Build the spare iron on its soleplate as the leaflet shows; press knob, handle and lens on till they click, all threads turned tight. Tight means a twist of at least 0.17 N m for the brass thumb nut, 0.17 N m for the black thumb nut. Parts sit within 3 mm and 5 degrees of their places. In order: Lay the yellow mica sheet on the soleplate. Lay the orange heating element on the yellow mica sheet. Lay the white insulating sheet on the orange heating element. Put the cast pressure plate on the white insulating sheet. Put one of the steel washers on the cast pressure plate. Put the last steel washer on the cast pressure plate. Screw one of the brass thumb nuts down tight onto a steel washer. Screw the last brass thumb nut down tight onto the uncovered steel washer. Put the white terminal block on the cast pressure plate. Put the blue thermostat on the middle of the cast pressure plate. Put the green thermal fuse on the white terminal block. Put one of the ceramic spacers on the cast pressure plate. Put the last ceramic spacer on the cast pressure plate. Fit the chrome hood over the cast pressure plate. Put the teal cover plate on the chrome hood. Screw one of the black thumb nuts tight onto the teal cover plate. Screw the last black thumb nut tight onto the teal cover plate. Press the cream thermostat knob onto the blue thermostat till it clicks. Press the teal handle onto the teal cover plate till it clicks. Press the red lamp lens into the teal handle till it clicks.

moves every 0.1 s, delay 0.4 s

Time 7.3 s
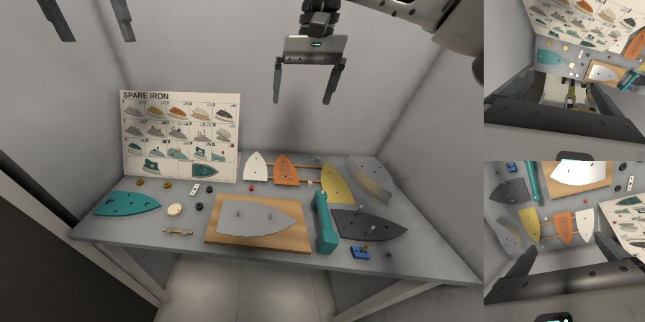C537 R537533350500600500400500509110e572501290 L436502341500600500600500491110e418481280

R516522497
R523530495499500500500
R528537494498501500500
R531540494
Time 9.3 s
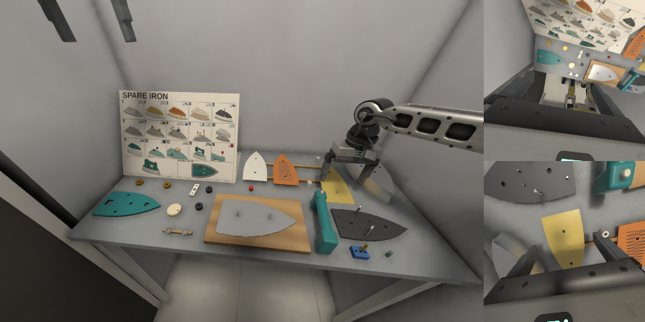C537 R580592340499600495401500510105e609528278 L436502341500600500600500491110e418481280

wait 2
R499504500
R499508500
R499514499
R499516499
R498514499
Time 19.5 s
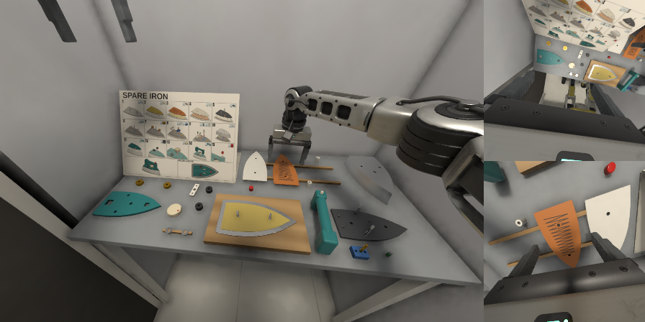C537 R540590362500600499401500516100e571529298 L436502341500600500600500491110e418481280

hold
hold
hold
R500504500500500500496
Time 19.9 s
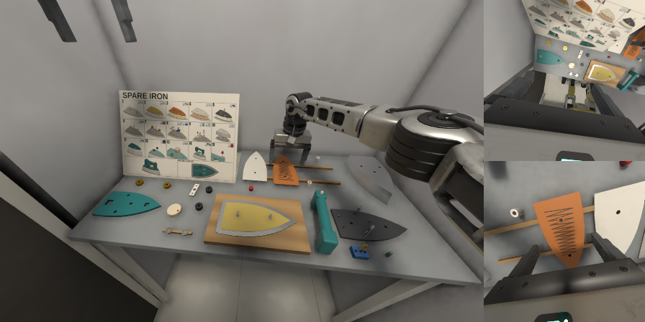C537 R542594364500600499400500510100e569532298 L436502341500600500600500491110e418481280

R499508500
R499513500
R499516500501501500500
R499514500
R500509500500500500500
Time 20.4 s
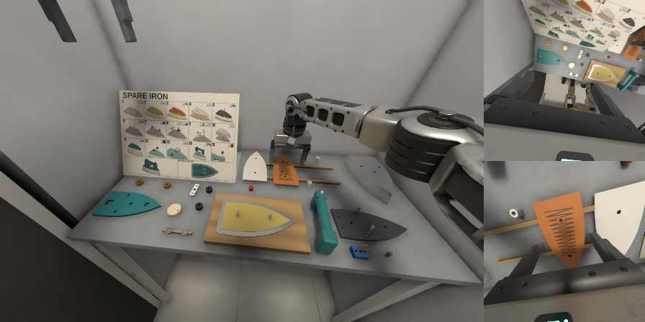C537 R542595365500600500401500510096e569532298 L436502341500600500600500491110e418481280

R500504500
hold
hold
hold
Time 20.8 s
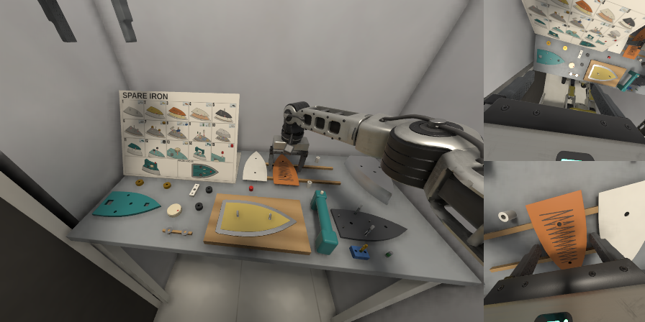C537 R542601364500600500401500511096e569535298 L436502341500600500600500491110e418481280

hold
R500500500500500500484
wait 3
R500497500
R499491499500501500500
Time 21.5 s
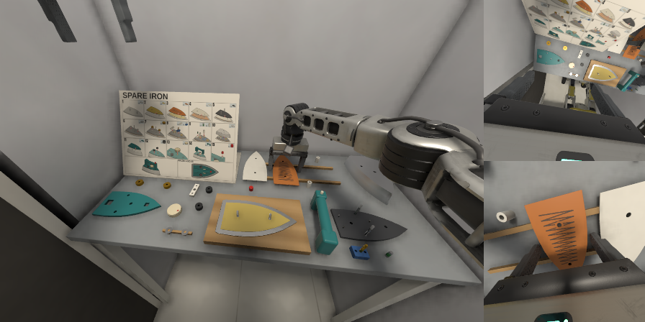C537 R542601364500600500401500511087e569535298 L436502341500600500600500491110e418481280

R495485495500507500500
R489482487500516500500
R483483479500524500500
R478487474500530500500
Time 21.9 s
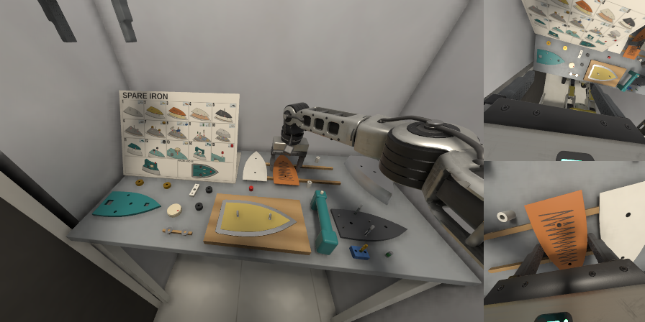C537 R542601364500600500401500511085e569535298 L436502341500600500600500491110e418481280

R475492471500534501500
R475494470499535501500
R476493470499535500500e502485498
R475493470499535500500
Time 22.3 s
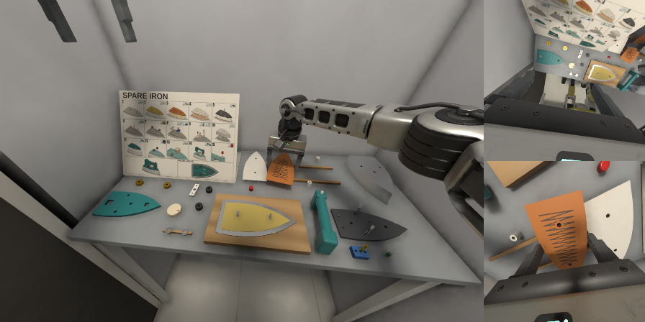C537 R536594358500600501407500537085e573530297 L436502341500600500600500491110e418481280

R474494471500535500500
R475494471500535501500
R478494473500532501500
R481495477499528500500
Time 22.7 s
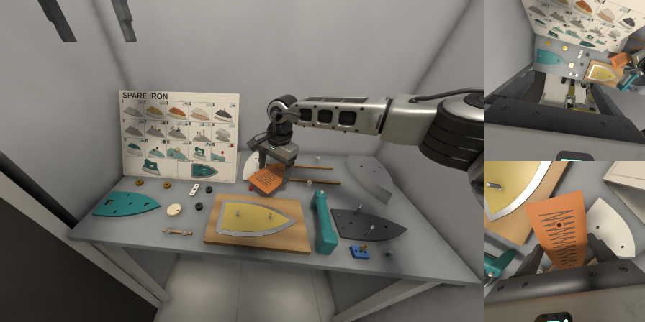C537 R525591345500600500437500578085e577524296 L436502341500600500600500491110e418481280

R484498481499523500500
R485500483500521500500
R489503486500516500500
R493507492500510500500
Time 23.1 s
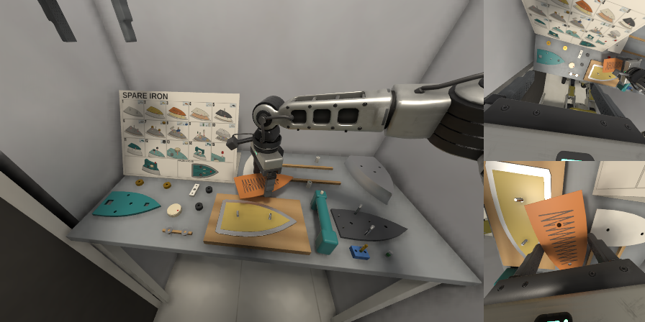C537 R515588333500600501480499598085e576519296 L436502341500600500600500491110e418481280

R497507497
R499504499
R500501500
hold
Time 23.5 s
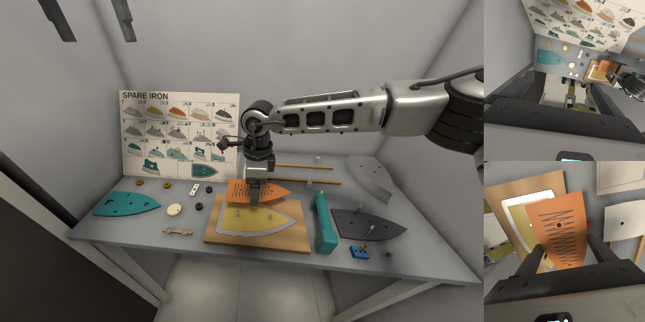C537 R510589327500600500507500600085e573517296 L436502341500600500600500491110e418481280

hold
hold
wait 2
R499500494500501500500
R499500487
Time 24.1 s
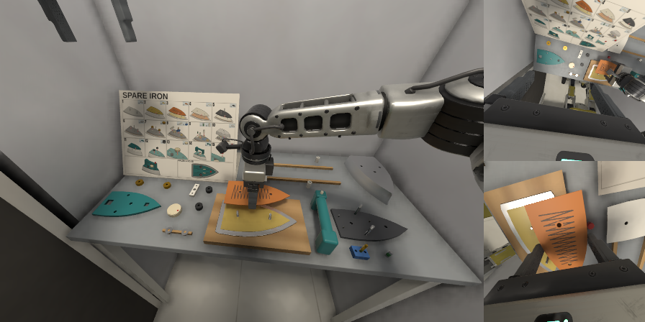C537 R509590326500600500509500600085e573518296 L436502341500600500600500491110e418481280

R498499480
R498500476
R497500478e502493498
R498501483
R499505489499501500500
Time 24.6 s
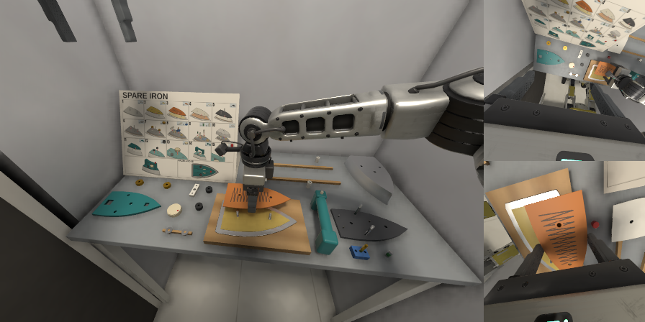C537 R509591322500600500510500599085e573518296 L436502341500600500600500491110e418481280

R499509493
R499509497
R500507499
hold
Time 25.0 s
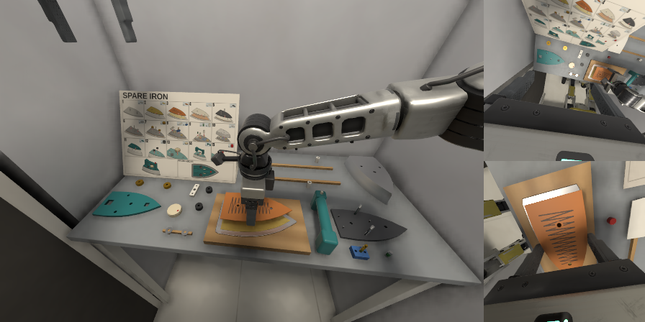C537 R508591314500600500510500599085e575516295 L436502341500600500600500491110e418481280

hold
hold
hold
hold
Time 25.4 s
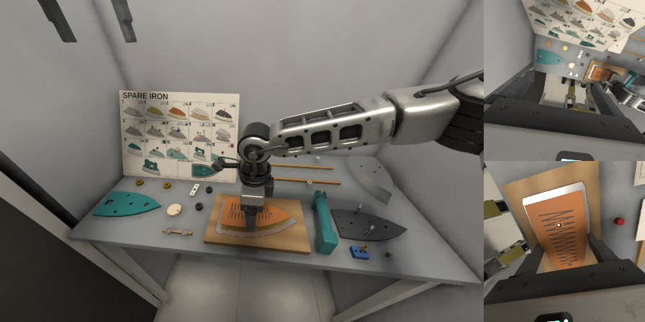C537 R508595313500600500511500599085e574517296 L436502341500600500600500491110e418481280

R500504500
R500509500
R500511500
R500508500
R500504500
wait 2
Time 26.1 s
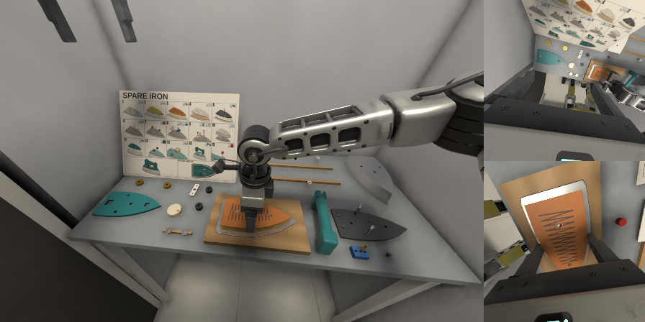C537 R508596313500600500511500599085e574518296 L436502341500600500600500491110e418481280

hold
R500500500500500500515
hold
hold
hold
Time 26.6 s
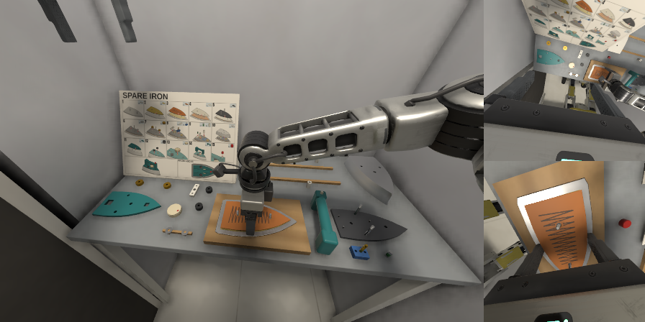C537 R508599313500600500511500599085e574520296 L436502341500600500600500491110e418481280

R500497500500499500500
R501490500500498500500
R508486501500493500500
R520486503500484500500
R528489506500476500500
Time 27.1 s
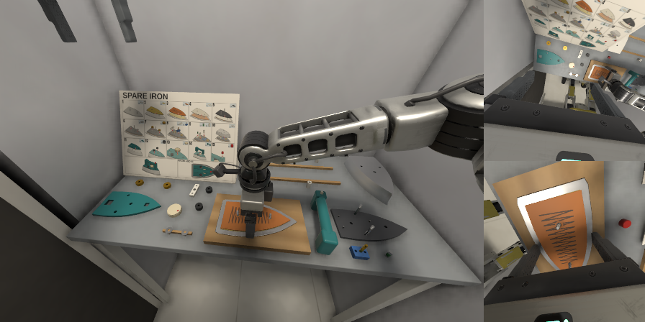C537 R508599313500600500511500599100e574520296 L436502341500600500600500491110e418481280

R532492510500470500500
R529495516500466500500
R523496525500462500500e513503495
R515496534500460500500e502504500
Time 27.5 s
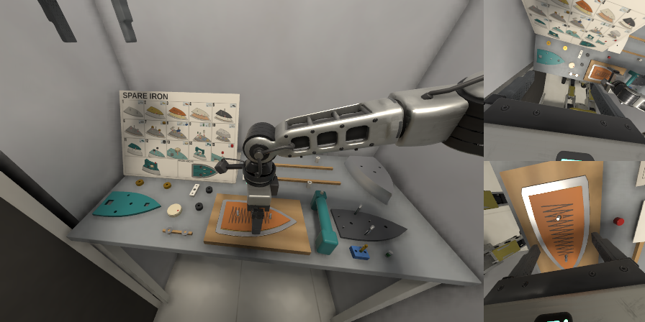C537 R512594313500600500499500600100e578517294 L436502341500600500600500491110e418481280

R508495540500460500500e491506505
R499496545500461500500
R491496550501463500500
R486496549501468500500
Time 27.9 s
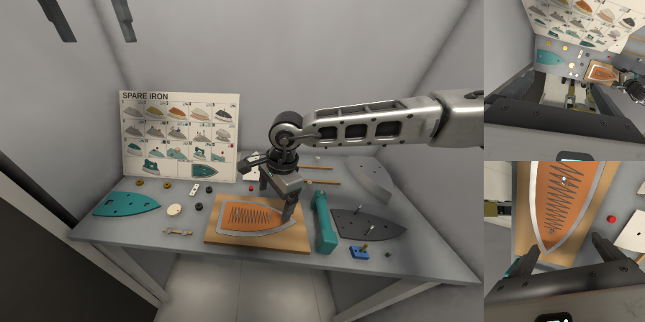C537 R524591320500600500452500588100e587518291 L436502341500600500600500491110e418481280

R484497543501474500500
R485499535501480499500
R487500528501484499500
R489502521501488500500
